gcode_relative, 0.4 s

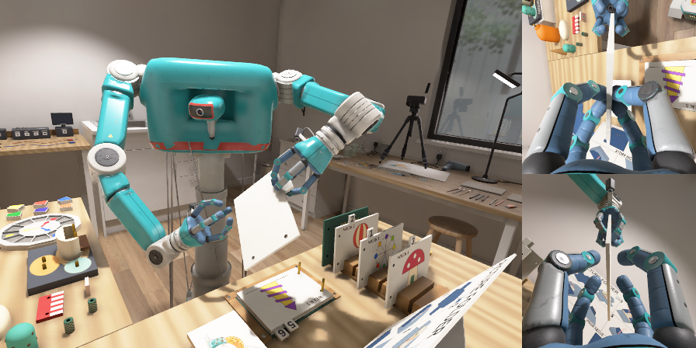R 455 16 188, 32 70 64, 84 -52 14, 30, tips 0 -22 123, 21 0 123, 0 21 124, -22 0 123. L 533 127 281, -9 -68 -73, -88 39 -26, 6, tips 0 10 119, 9 0 119, 0 -9 119, -10 0 119. Base. Camera 1086 -28 477, -94 20 -29, 19 98 5

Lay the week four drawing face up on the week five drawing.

T1 G91 G1 X3.8 Y12.7 Z12.0 A0.0 B0.0 C0.0 S28.6
T1 M100 (ring) 1.1 0.0 0.0
T2 G91 G1 X0.0 Y0.0 Z0.0 A0.0 B0.0 C0.0 S0.0
